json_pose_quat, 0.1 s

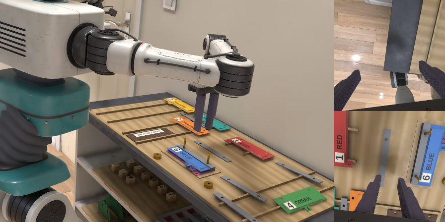R 401 -337 885, -1 0 -100, -96 28 1, 36. L 410 180 952, 0 0 -100, 0 -100 0, 128. Base. Camera -705 -971 1399, 77 54 -35, 61 -79 11
{"right": {"position": [0.401, -0.337, 0.885], "rotation": [0.001, 0.601, -0.800, -0.002], "gripper": 0.036}, "left": {"position": [0.410, 0.180, 0.952], "rotation": [0.000, -1.000, -0.001, 0.000], "gripper": 0.128}, "base": [0.000, 0.000, 0.000]}

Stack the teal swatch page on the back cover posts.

{"right": {"position": [0.459, -0.310, 0.884], "rotation": [0.000, 0.600, -0.800, -0.001]}, "left": {"position": [0.410, 0.180, 0.953]}}
